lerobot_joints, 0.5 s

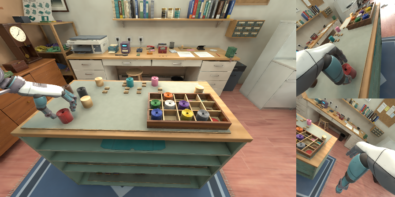R joints 36 81 48 116 88 -103 20, 511 -557 336, 0 0 -100, 100 0 0, 119, tips 21 -14 152, 30 130 154, 6 130 155. L joints 113 91 -76 117 106 -55 -24, 605 432 72, 2 -2 -100, -71 71 -2, 56, tips 21 -19 153, 30 -96 155, 6 -96 154. Torso joints 291. Base. Head 4 38. Camera 261 6 434, 79 6 -61, 7 -100 0
{"right_j1.pos": 35.6, "right_j2.pos": 80.9, "right_j3.pos": 48.2, "right_j4.pos": 116.0, "right_j5.pos": 88.1, "right_j6.pos": -102.9, "right_j7.pos": 19.6, "right_grip.pos": 100, "right_thumb_x.pos": 21.3, "right_thumb_y.pos": -13.6, "right_thumb_z.pos": 151.9, "right_index_x.pos": 29.9, "right_index_y.pos": 129.6, "right_index_z.pos": 153.6, "right_middle_x.pos": 5.8, "right_middle_y.pos": 130.3, "right_middle_z.pos": 154.5, "left_j1.pos": 113.3, "left_j2.pos": 91.4, "left_j3.pos": -76.2, "left_j4.pos": 116.9, "left_j5.pos": 105.7, "left_j6.pos": -55.4, "left_j7.pos": -24.1, "left_grip.pos": 47, "left_thumb_x.pos": 21.5, "left_thumb_y.pos": -19.2, "left_thumb_z.pos": 153.4, "left_index_x.pos": 29.8, "left_index_y.pos": -95.7, "left_index_z.pos": 155.0, "left_middle_x.pos": 6.2, "left_middle_y.pos": -95.5, "left_middle_z.pos": 154.3, "t1.pos": 291.4, "forward.pos": 0.0, "left.pos": 0.0, "turn_left.pos": 0.0, "pan.pos": 4.0, "tilt.pos": 37.6}

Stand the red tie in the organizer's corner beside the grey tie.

{"right_j1.pos": 35.6, "right_j2.pos": 80.9, "right_j3.pos": 48.2, "right_j4.pos": 116.0, "right_j5.pos": 88.1, "right_j6.pos": -102.9, "right_j7.pos": 19.5, "right_grip.pos": 100, "right_thumb_x.pos": 21.3, "right_thumb_y.pos": -13.5, "right_thumb_z.pos": 151.9, "right_index_x.pos": 30.0, "right_index_y.pos": 129.5, "right_index_z.pos": 153.6, "right_middle_x.pos": 5.7, "right_middle_y.pos": 130.2, "right_middle_z.pos": 154.5, "left_j1.pos": 113.3, "left_j2.pos": 91.4, "left_j3.pos": -76.2, "left_j4.pos": 116.9, "left_j5.pos": 105.6, "left_j6.pos": -55.3, "left_j7.pos": -24.0, "left_grip.pos": 29, "left_thumb_x.pos": 21.5, "left_thumb_y.pos": -23.0, "left_thumb_z.pos": 153.4, "left_index_x.pos": 29.8, "left_index_y.pos": -88.0, "left_index_z.pos": 155.0, "left_middle_x.pos": 6.2, "left_middle_y.pos": -90.0, "left_middle_z.pos": 154.3, "t1.pos": 291.4, "forward.pos": 0.0, "left.pos": 0.1, "turn_left.pos": 0.0, "pan.pos": 3.8, "tilt.pos": 37.6}
